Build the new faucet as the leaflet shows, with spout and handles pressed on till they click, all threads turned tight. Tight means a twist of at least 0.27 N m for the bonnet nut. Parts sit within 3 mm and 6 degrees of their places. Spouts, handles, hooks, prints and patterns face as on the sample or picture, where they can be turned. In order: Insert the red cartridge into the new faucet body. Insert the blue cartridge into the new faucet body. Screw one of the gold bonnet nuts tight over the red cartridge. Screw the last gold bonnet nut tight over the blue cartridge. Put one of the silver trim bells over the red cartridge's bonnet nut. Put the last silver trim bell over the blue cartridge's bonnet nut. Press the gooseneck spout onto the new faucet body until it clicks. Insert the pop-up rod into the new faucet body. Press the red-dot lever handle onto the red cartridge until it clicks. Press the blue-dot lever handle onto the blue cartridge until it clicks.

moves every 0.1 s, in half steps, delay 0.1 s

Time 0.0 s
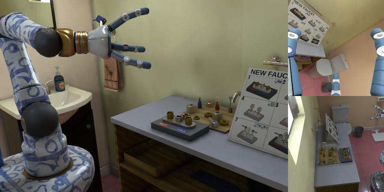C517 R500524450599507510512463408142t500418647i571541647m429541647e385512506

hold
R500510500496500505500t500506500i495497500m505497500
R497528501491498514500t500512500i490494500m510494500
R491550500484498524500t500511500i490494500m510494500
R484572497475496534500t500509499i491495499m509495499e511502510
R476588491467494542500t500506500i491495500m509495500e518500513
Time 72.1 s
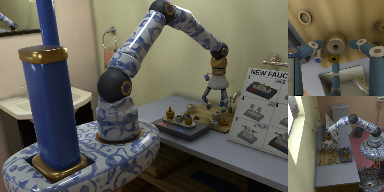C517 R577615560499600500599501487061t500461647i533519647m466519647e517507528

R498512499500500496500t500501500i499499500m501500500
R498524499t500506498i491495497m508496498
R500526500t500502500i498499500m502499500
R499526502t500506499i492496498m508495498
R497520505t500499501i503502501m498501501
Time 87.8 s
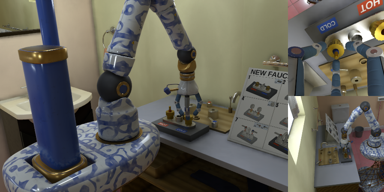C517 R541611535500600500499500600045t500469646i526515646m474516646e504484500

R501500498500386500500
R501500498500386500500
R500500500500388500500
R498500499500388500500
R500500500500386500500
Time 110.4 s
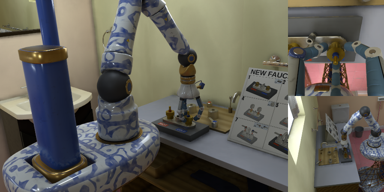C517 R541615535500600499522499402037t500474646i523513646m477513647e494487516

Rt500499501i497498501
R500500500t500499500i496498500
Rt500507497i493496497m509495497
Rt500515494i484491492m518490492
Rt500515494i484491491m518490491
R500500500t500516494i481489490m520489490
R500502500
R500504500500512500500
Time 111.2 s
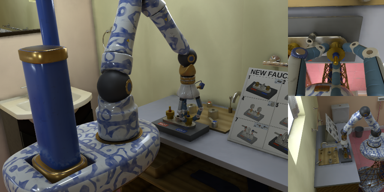C517 R541615535500600499522499402032t500477646i521512646m479513646e494488517

R500504500500528500500t500516493i480489489m520488489
R500504500500534500500t500518491i477488487m522486487
R500504500500534500500t500520490i474487485m524483485
R500504500500532500500t500521490i473488484m524481485
R501502498500530500500i471490484m522479485
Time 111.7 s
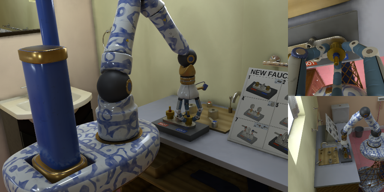C517 R541615535500600499492499400031t500477646i523508646m483516645e493488518

R501502498500524500500i471492485m520478486
R500502500500516500500
R500502500500510500500i470495485m519476486
R500500500500498500500
Ri469496485m518475486
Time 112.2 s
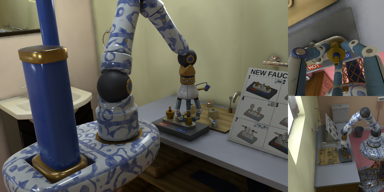C517 R541615535500600499485499401031t500477646i523508646m483517645e492488519

hold
Rt501520490i469496484m518474485
hold
R500500500500498500500t500513495i482494492m514486492
R500500500500484500500t500502499i497499499m502497499
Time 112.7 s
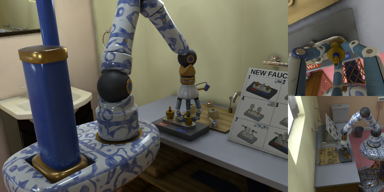C517 R541615535500600499489499401031t500477646i523508646m482516646e493488519

R500500500500476500500t500499500i501500500m500501500
R500498500500476500500t500499500i501501500m499501500
R500498500500480500500t500499500i501501500m499501500
Rt500498500i502500500m499501500
Rt500495500i504503500m496501500
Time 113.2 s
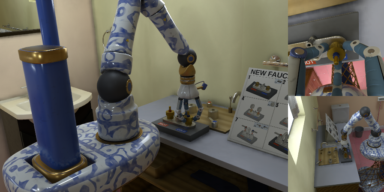C517 R541615535500600499506499400037t500474646i525510646m479517646e493488517

R500500500t500495500i503504500m495500500
Ri501504500m495499500
R500494500t500496500i502504500m495499500
R500478500t500492500i506506500m491502500
R500462500500498500500
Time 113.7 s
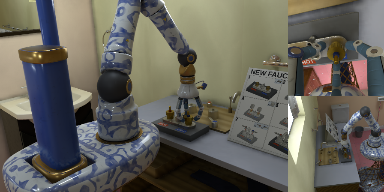C517 R541613535500600499506499400050t500466646i529516646m472517646e492487516

R500456500t500495500
R501456507500488500500
R505464527500464500500
R511472547499440502500i501500500
R515484562499420502500
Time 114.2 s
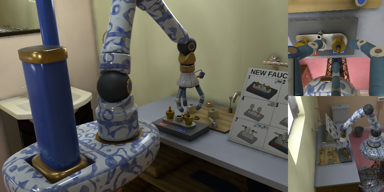C517 R542602540500600499531499405061t500461646i533519646m467519646e489484512

R516494569500408500500
R513500566500402500500
R513502561502402501500
R513504557502402501500
R514506555502402501500
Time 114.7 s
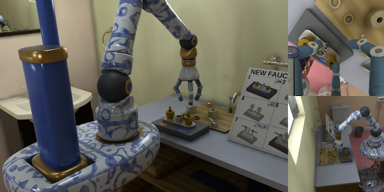C517 R546602559500600499597500475061t500461646i534519646m466519646e496489518

R512508554502402501500
R513510553503404499500
R513510553503404499500
R512512554502404501500
R512516554500404500500
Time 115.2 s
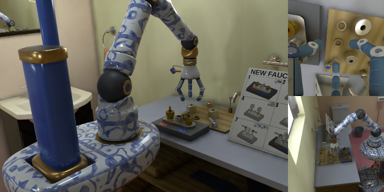C517 R549605573500600499584501554061t500461646i534519646m466519646e504495523

R514520560500404500500
R515524562502406501500
R514530560502412501500
R509536546503432499500
R506532529503456499500
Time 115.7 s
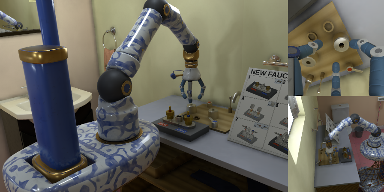C517 R553613588500600499518501598061t500461646i534519646m466519646e514507531

R503516512503480499500
hold
R499500497500500500500
hold
R500500500
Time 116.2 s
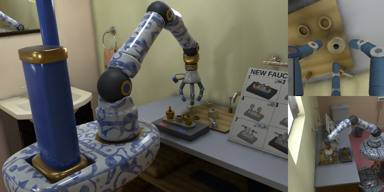C517 R553615590500600499509501600061t500461646i534519646m466519646e515509532

R500504500
R496518498t500505499i493497499m506496499
R495530497t500501500i499500500m501500500
R496532498t500504499i495497499m505497499
R501526498t500512497i486492496m514492496
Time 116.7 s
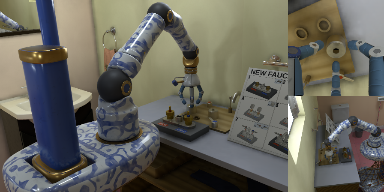C517 R552620590500600499509501600055t500464646i531518646m469518646e516511533

Rt500501500i498499500m501499500
R500502500t500497502i504502502m496502502
Rt500494502i507504502m493505502
Rm496503501
Rt500505500i496498500m504498500
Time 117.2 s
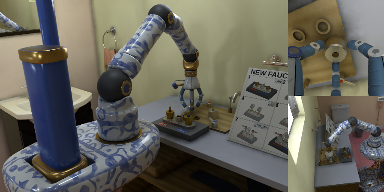C517 R552622589500600499509501600056t500464647i531518647m469518647e516512534

Ri495498500m504498500
Ri495497500m504497500
Rt500505500i495497500m504498500
Rt500505500i495497500m504498500
Rt500501500i499499500m501500500
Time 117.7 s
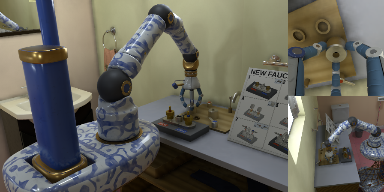C517 R552622589500600499509501600044t500471647i526515647m473516647e516512534

Rt500505498i494496497m506496498
Rt500510496i487492494m513492495
Rt500514494i483490492m517489492
Rt500513495
R497494496
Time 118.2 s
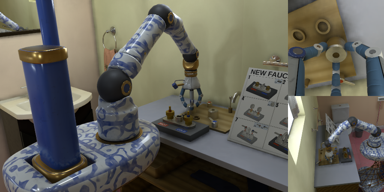C517 R552622589500600499509501600041t500472646i524514646m475515646e516512534

R494480490m516490493
R483462479500498500500
R467448458500496500500
R451440439500494500500
R441438428500490500500
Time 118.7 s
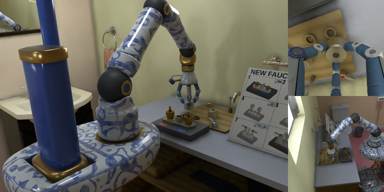C517 R546612581500600500506500600041t500472646i524514646m475515646e510500525

R437438423500490500500
R435440418497490501500
R437448419497490501500
R440460425497492501500
R450476438497494501500
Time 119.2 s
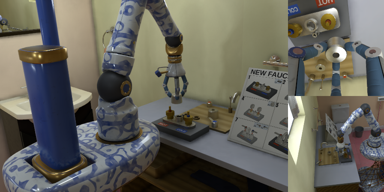C517 R529597560501600500497500600041t500472646i524514646m475515646e495483505

R465498457
R483510476
R494508490
hold
hold
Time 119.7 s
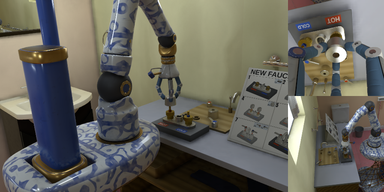C517 R524597554501600499496501600041t500472646i524514646m475515646e492481501

hold
R496506498
R495512497
R496518498
R498524499
R500528500
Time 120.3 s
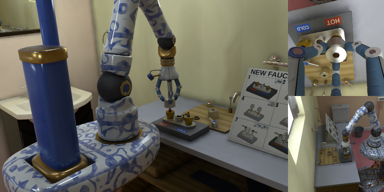C517 R523601553500600499496501600041t500472646i524514646m475515646e493482503

R500530500
R500530500
R500528500
R500524500
R500520500
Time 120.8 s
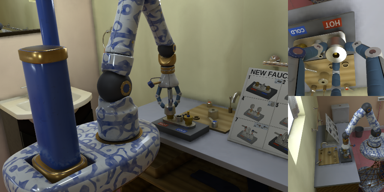C517 R523609554500600499496501600041t500472646i524514646m475515646e497484508

R500516500
R500512500
R500512500
R500510500
R500506500
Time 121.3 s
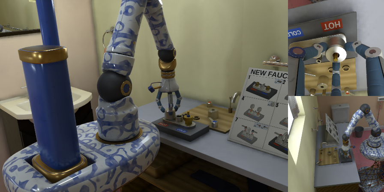C517 R523613553500600499496501600041t500472646i524514646m475515646e498486510

hold
hold
Rt500506498i492496497m508494497
Rt500501500i499500500m501500500
R499500502t500499500i501500500m499500500
R499498502t500499500i501501500m499501500
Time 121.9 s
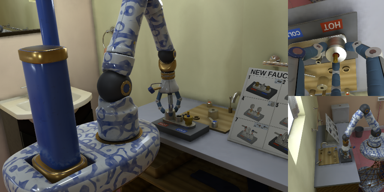C517 R523613554501600499496501600044t500470647i526515646m473516647e498486510

R500482500t500498500i502501500m499501500
R500466500t500498500i502501500m498501500
R500456500t500491500i507504500m493504500
R506456501t500492500m494503500
R528464507
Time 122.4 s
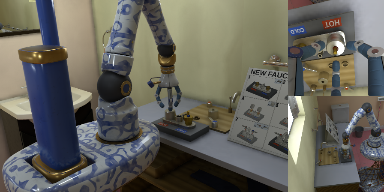C517 R523605554501600499496501600057t500463647i531518646m468519647e495483505

R553476514i503501500
R584496524
R610510530
R621522533500500500500
R624530532
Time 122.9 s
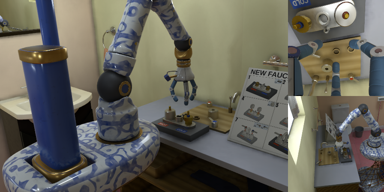C517 R547604560500600499496501600061t500461647i534519646m466519647e507490511

R620536532500498500500
R612540529
R585538522
R553530514
R527518508
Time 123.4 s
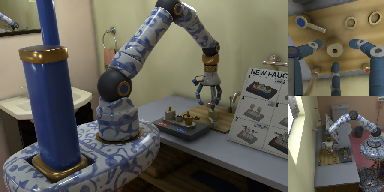C517 R572614567499600498495502600061t500461647i534519646m466519647e525506519

hold
hold
hold
hold
R501514503502500501500t500503500i498499500m502499500
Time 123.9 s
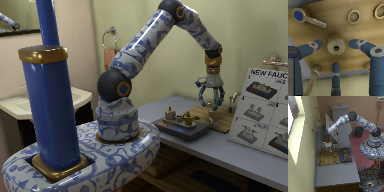C517 R574615567500600499495501600061t500461647i534519646m466519647e525507520

R501528503503500499500t500503499i497498499m504498499
R502532501t500507498i491495498m509495498
R500528500t500501500i499500500m502499500
R500518500t500506499i494497499m506496499
Rt500498501i503502501m497502501
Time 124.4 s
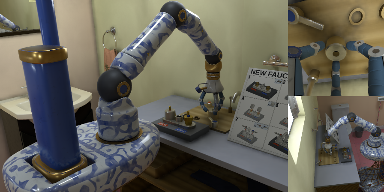C517 R574622568500600500495500600048t500467646i528516645m473515646e527510521

Rm497502501
hold
Rt500502501i498499501m502499501
Rt500504500m504498500
Rt500505500i496498500m505497500
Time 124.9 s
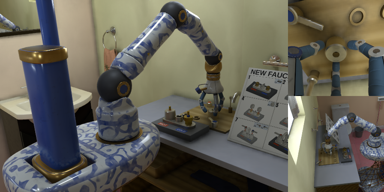C517 R574622568500600500495500600050t500467647i529517647m472516647e527510521

Rt500505500i495497500m505497500
Rt500505500i495497500m505497500
Rt500501500m501500500
Rt500505498i494497497m506496497
Rt500510496i488493495m513492494
R500496500t500514495i484490493m518489492
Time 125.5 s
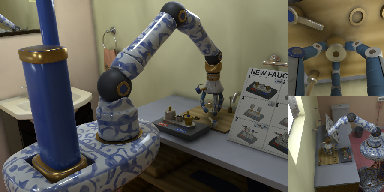C517 R574622568500600500495500600042t500471646i525515646m475514646e527510521

R495482496i484491493
R489464490m517490493
R471446473500496500500m516491493
R452434453500492500500
R438430435500490500500
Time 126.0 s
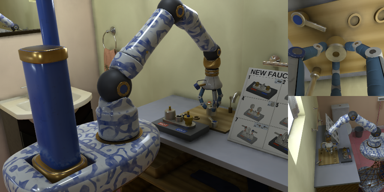C517 R569613564500600500493500600041t500471646i525514646m476514646e521500515

R429436426499488502500
R423442424499488502500
R421448420499488502500
R425464425497490501500
R432478433497492501500
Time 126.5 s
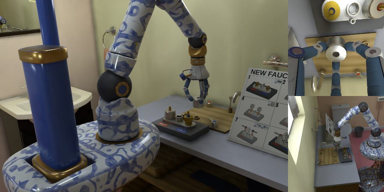C517 R550597544501600501483499598041t500471646i525514646m476514646e501482497

R452498453498494504500
R472512471
R490512489
R497504496
hold
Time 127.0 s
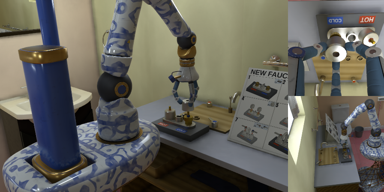C517 R541597535500600500479499598041t500471646i525514646m476514646e495480493

hold
R502508501498500499500
R502516501
R502524501497500501500
R502530501
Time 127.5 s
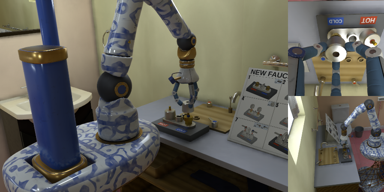C517 R541600535500600499479501598041t500471646i525514646m476514646e498481495

R502534501
R499534497
R498532499i485490493
R500528500
R500520500
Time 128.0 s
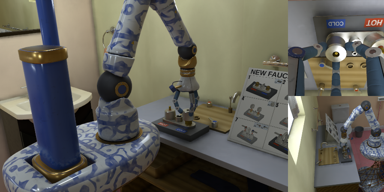C517 R541609535499600498479501598041t500471646i525514646m476514646e504484499

R500516500
R500514500
R500512500
R500508500
hold
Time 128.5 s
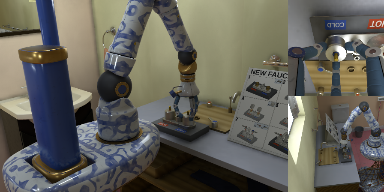C517 R541613535499600499479501598041t500471646i525514646m476514646e506485501

hold
Rt500507498i492495497m508495497
Rt500501500i499500500m501500500
R500500500t500499500i501500500m499500500
R500498500t500498500i501501500m499501500
R500484500t500498500i501501500m498501500
R500468500t500497500i502501500m498501500
R500460500t500496500i504502500m495502500
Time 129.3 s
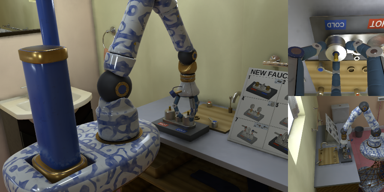C517 R541611535499600499479501598046t500468647i527515647m474516647e504484499

R504460502500502500500
R525464512500516500500
R549468523500534500500t500499500i501501500m498501500
R574472535500556500500
R589472542501576498500
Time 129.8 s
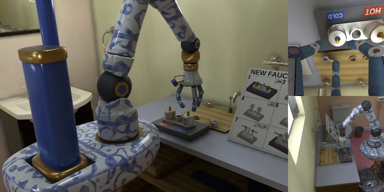C517 R548601538499600499497501600055t500464647i531517647m469518647e504484500

R590476543501586498500
R585478540501590498500
R581482539502592496500
R580484538502590496500
R580486538503590499500
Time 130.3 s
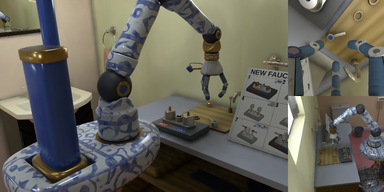C517 R572595550500600499572501569055t500464647i531518647m469518647e514493511

R578488537503588499500
R583490539503590499500
R587492541504588497500
R589498540502578496500
R581504539501564498500
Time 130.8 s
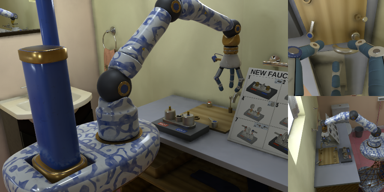C517 R595592561500600500600500493055t500464647i531518647m469518647e527511522

R560512528503546499500
R537520515503528499500
R517512506
R505504503501502498500
hold
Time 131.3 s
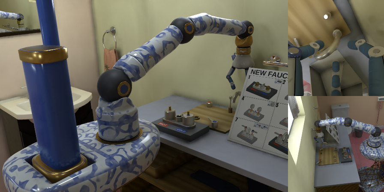C517 R606595566500600500593500464055t500464647i531518647m469518647e535525525

hold
R503516504502494496500t500503500i497499500m503499500
R504536506503488495500t500509500i493496500m507496500
R503554504t500512500i490494500m510494500
R502566501t500502499i497498499m503498499
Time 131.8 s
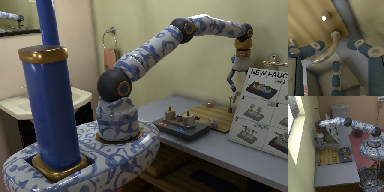C517 R607603567503600502595498469042t500472647i525515647m474515647e535525526

R502564501t500506498i491495497m509495497
R500556500t500503500i497498500m503498500
R500544500t500504499i496498499m504498499
R500534500t500507498i492496497m508496497
R500516500t500499500i501501500m499501500
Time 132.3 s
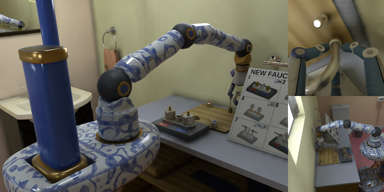C517 R607617567503600502595498469026t500478645i518510645m482511645e537531527

Rt500503499i496498499m504498499
R500500500t500497502i504502503m496502503
Rt500502500i498498500m502498500
Rt500499502i502501502m498501502
Rt500503501i498499501m502499501
Rt500503501i498499501m502499501
